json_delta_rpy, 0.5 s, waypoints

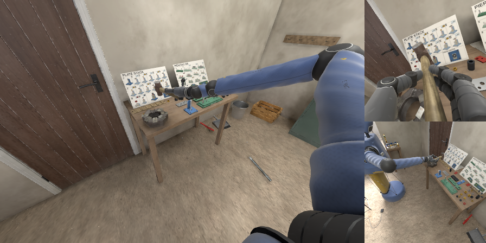R 966 -128 1000, 79 53 -29, 38 -81 -45, 15, tips 0 -16 175, 15 17 178, -15 25 180. Base. Head -14 38. Camera 142 -27 1380, 76 -19 -62, -24 -97 0

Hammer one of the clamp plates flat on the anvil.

{"arm": {"position": {"x": 46.1, "y": -21.8, "z": -80.0}, "rotation": {"roll": 2.4, "pitch": 0.0, "yaw": -8.3}, "grip": 0.00, "thumb": {"thumb_x": 0.0, "thumb_y": 20.8, "thumb_z": -10.2}, "index": {"index_x": 0.0, "index_y": -20.1, "index_z": -8.0}, "middle": {"middle_x": 0.0, "middle_y": -29.8, "middle_z": -12.2}}, "base": {"forward": 0.0, "left": 0.1, "turn_left": 0.0}}
